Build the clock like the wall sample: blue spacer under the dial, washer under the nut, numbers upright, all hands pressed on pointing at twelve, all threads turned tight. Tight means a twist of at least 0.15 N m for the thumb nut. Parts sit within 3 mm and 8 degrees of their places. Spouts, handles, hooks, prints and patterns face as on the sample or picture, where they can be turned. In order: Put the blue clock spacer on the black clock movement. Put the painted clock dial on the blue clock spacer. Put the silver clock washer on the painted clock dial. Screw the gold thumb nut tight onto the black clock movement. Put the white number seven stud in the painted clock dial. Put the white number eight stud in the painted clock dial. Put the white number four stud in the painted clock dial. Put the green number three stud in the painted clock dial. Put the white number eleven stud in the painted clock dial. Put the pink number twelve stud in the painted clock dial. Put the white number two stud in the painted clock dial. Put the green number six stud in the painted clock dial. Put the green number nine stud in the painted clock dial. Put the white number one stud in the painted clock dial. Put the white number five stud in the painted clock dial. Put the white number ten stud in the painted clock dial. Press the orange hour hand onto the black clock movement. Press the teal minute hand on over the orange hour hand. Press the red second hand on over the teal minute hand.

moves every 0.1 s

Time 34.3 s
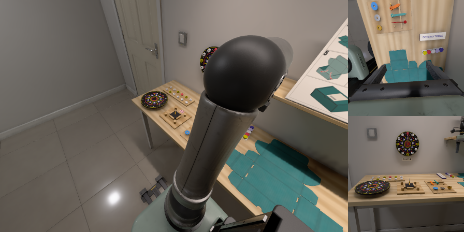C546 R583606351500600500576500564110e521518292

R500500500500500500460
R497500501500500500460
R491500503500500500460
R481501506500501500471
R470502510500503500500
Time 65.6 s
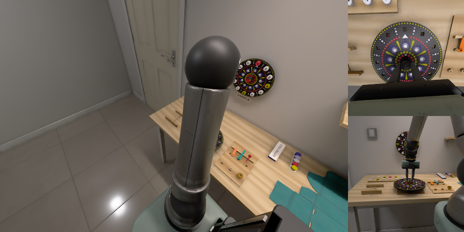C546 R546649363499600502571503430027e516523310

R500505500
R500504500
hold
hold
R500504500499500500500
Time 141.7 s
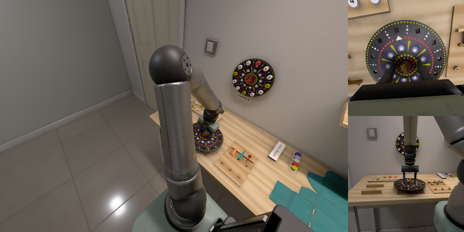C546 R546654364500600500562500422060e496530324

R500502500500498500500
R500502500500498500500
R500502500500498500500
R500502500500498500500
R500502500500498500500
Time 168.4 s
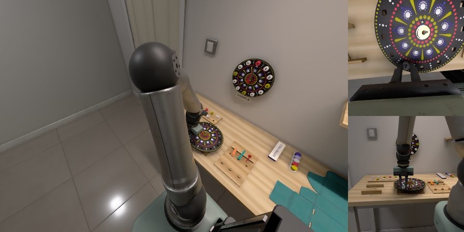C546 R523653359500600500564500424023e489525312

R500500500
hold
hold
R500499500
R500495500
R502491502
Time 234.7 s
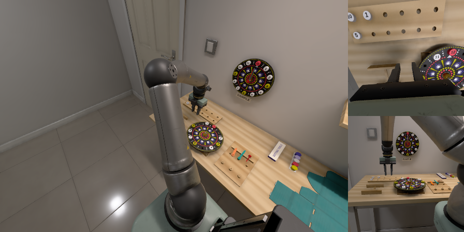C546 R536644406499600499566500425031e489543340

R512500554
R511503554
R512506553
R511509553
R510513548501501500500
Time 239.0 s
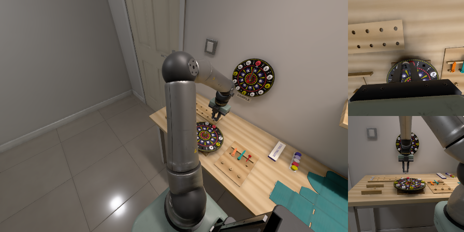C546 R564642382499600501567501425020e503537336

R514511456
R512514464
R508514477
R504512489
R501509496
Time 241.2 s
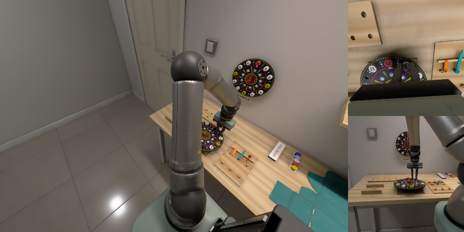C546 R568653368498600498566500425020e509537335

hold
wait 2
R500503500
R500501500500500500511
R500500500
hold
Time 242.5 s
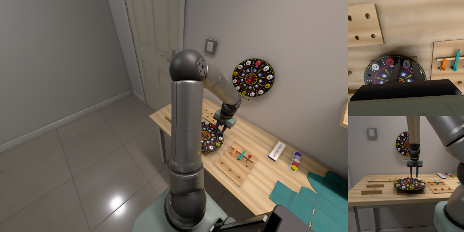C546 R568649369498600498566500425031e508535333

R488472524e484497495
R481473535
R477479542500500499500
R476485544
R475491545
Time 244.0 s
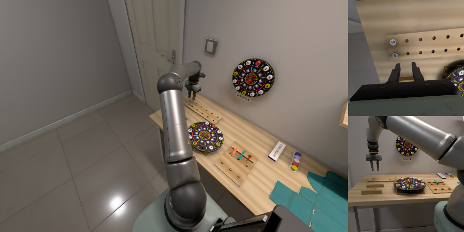C546 R531642439500600499566499425031e495566359

R488531524
R493525514
R497517506
R500510501
R501506500501500500500
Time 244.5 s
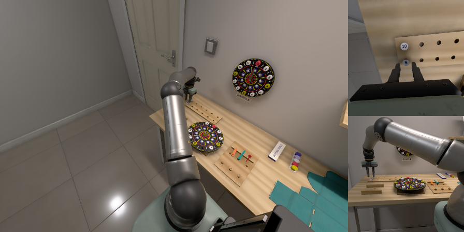C546 R528654446500600499566500425031e497576364

R500503500
hold
hold
hold
R500504500
R500509500
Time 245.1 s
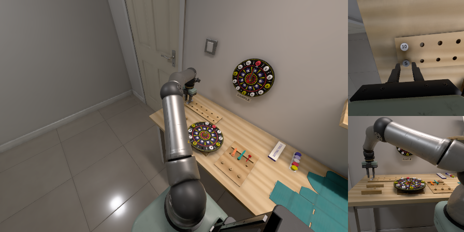C546 R528656446500600500566500425031e497577364

R500512499
R500510499
R499506500
hold
R500501500
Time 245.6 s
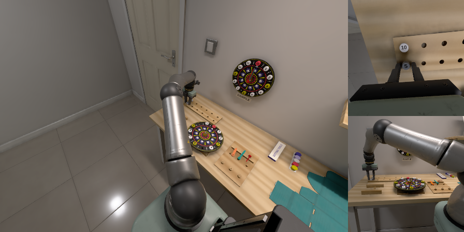C546 R527660446500600500566500425031e496578364

R500501500500499500469
hold
R500500500500500500500
hold
R500499500
R500495500
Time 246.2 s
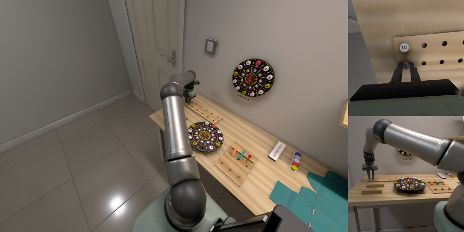C546 R527660446500600500566500425020e496578364

R501489499e497497498
R501482494
R501477487
R503474473
R505476460
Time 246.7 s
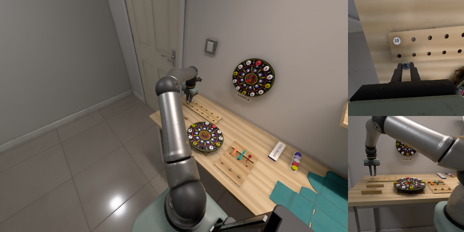C546 R529649437500600501566501425020e493568359

R505481453
R506486450
R506489449
R507491448e491468469
R506494448
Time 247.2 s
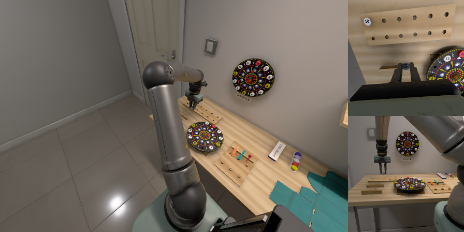C546 R531642409500600501566501425020e487546342

R506495448
R507496448
R507498448
R507499448
R506500448
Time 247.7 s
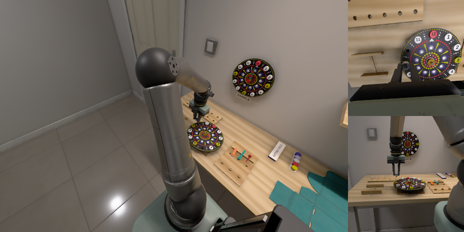C546 R535640380500600501566501425020e488531323

R506502448
R506503448
R506505449e512484468
R506508450
R506511455
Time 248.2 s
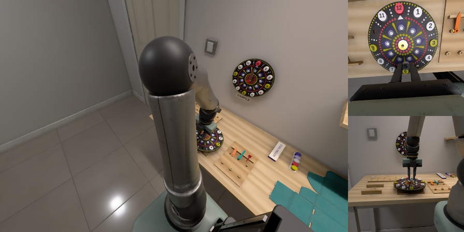C546 R537643354500600500566500425020e496521304

R506513461
R503513475
R502511487
R501508496
R500505500
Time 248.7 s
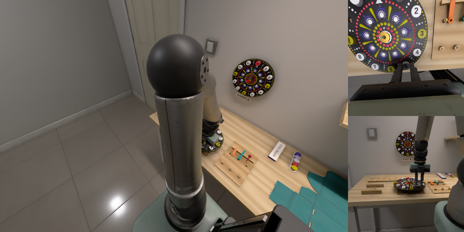C546 R539650342500600500566500425020e500520301

hold
R500501500
hold
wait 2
R499500499500501500500
R499501499
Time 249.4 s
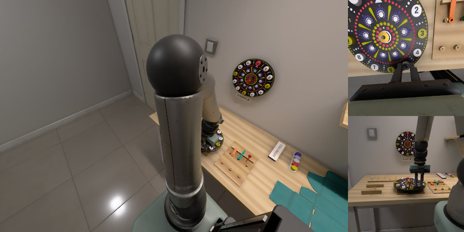C546 R538650342500600500566500425020e499520302

R499502499
R499503500
R500504500
R500504500
hold
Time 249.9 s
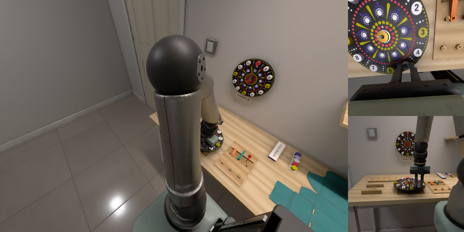C546 R538652342500600500566500425020e499521304

hold
hold
R500504500
R500507500
R500508500
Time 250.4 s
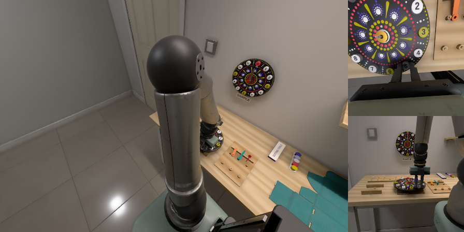C546 R538653342500600500566500425020e499521306

R500507500
R500506500
hold
hold
R500503500
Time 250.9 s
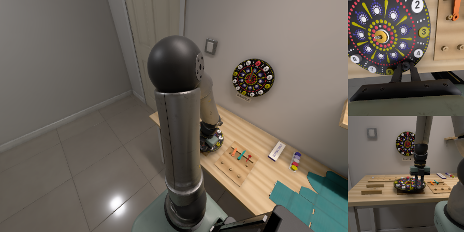C546 R538654342500600500566500425020e499522307

R500501500500500500511
R500500500
hold
hold
R500499500
R500495501
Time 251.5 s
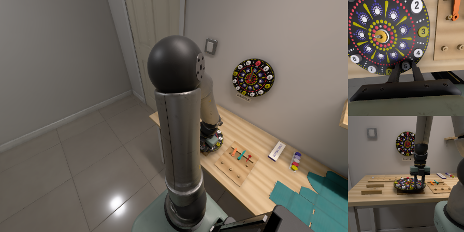C546 R538653341500600500566500425031e499521306

R500490502
R500484508
R499479517
R499479530
R499482542
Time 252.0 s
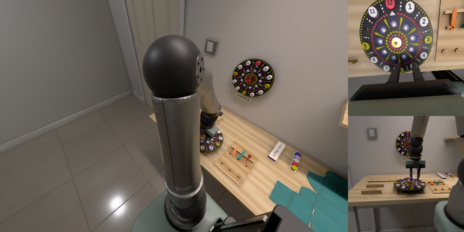C546 R538643352500600500566500425031e498520302

R499487549
R499490550
R499493550e484518535
R498495551
R498497551
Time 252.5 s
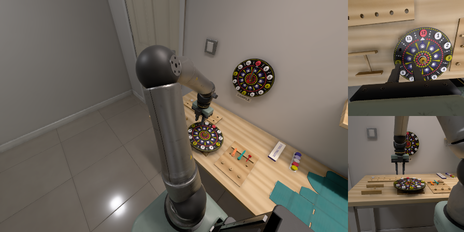C546 R538639380500600500566500425031e490529320

R499498551
R499499551
R499500551
R500501551
R499503551
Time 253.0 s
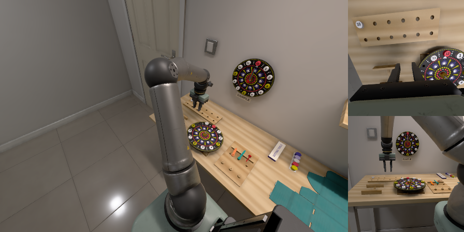C546 R537639409500600499566500425031e489543339

R499504551
R499505551
R499507550
R499509550
R499512550
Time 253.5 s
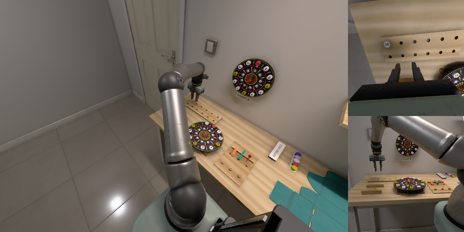C546 R537643437500600499566500425031e496562356

R499515549
R500519542
R500522533
R500520520
R500515509
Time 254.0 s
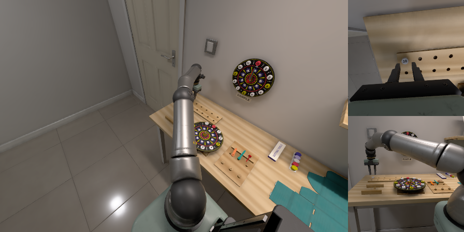C546 R537653454500600499566500425031e510587368

R500508503
R501506501
hold
hold
hold
hold
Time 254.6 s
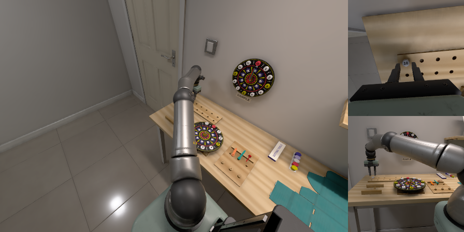C546 R537655454500600500566500425031e511588368

R500505500
R500510500
R500511500
R500510500
R500507500
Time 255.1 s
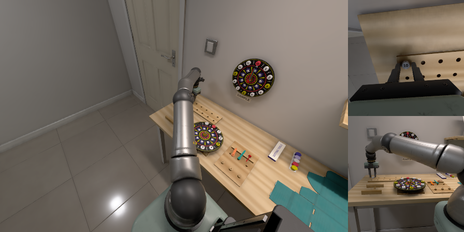C546 R537659454500600500566500425031e510590369

hold
hold
R501500500500499500469
hold
hold
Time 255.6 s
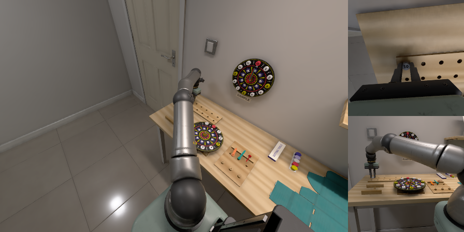C546 R537660454500600500566500425020e510590369

hold
R500498500
R500493500
R500486498
R500478493e490484496
R501473482e480468490
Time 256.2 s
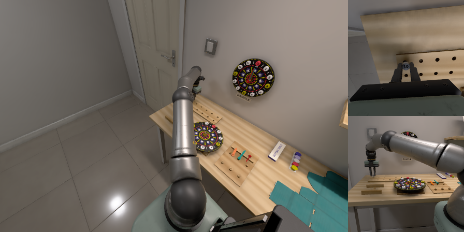C546 R537654453500600500566500425019e508586368

R502473468
R503477457
R503483451
R504489449
R504492448
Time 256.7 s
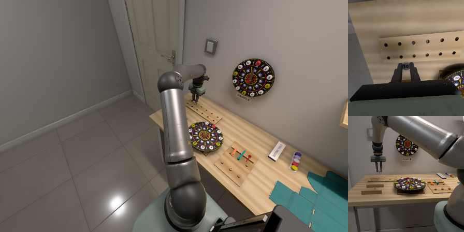C546 R539643430500600501566501425019e495559355

R504495448
R504498448
R504501448
R505503448499501499500e494476473
R504507452e496481477
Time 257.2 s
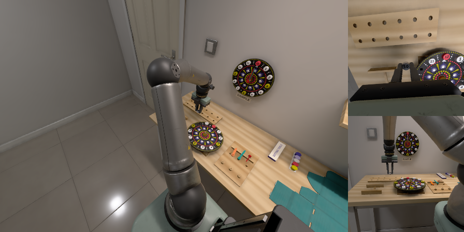C546 R541642401500600501566500425019e490542338

R503512457e499485482
R503514468
R502513482
R501510493
R500507498
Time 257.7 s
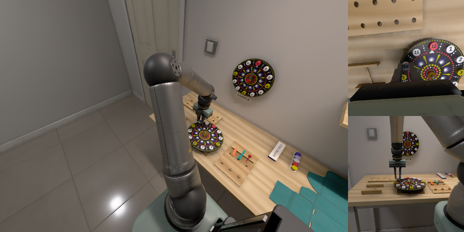C546 R542649386500600500566500425019e491537333

R500504500
hold
hold
R500500500
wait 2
R499501500500499500500
R498501500
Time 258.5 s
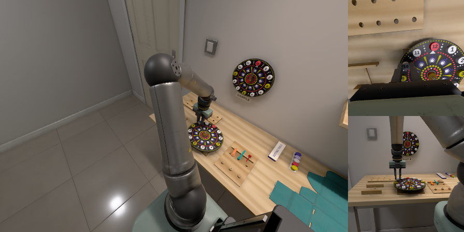C546 R541650386500600500566500425019e491538334

R499502500
R500503500
R500504500
R499504500
hold
